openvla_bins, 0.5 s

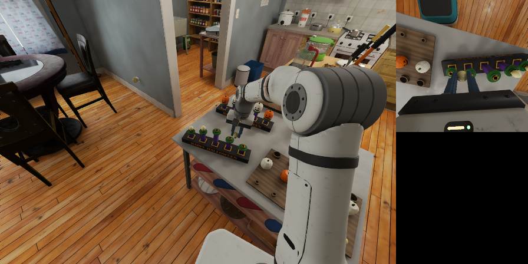R 185 10 752, -1 70 71, -92 -29 28, 22. Base. Camera 745, 0 -71 -71

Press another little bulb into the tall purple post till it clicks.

72 87 171 127 127 129 0 128 128 128
